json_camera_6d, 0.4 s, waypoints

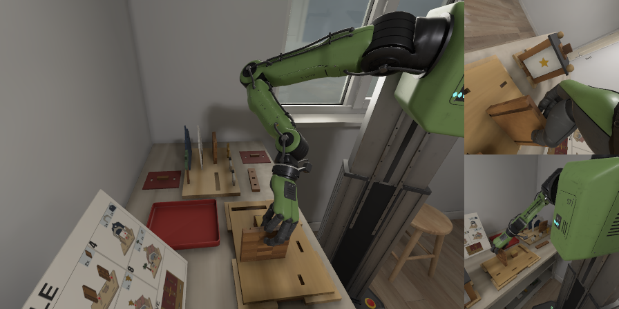R 88 190 506, -48 80 37, 17 49 -85, 29, tips 15 25 124, 24 69 126, 7 68 125, -10 41 66. Base. Camera 536, 4 -87 -50
{"arm": {"position": [0.088, 0.190, 0.506], "rotation": [0.864, 0.344, 0.368, 0.168, 0.492, -0.854], "gripper": 0.029, "thumb": [0.015, 0.025, 0.124], "index": [0.024, 0.069, 0.126], "middle": [0.007, 0.068, 0.125], "ring": [-0.010, 0.041, 0.066]}, "base": [0.000, 0.000, 0.000]}

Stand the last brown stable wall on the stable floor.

{"arm": {"position": [0.090, 0.132, 0.473], "rotation": [0.862, 0.346, 0.370, 0.170, 0.491, -0.855], "gripper": 0.029, "thumb": [0.015, 0.025, 0.124], "index": [0.024, 0.069, 0.126], "middle": [0.007, 0.068, 0.125], "ring": [-0.010, 0.041, 0.066]}, "base": [0.000, 0.000, 0.000]}
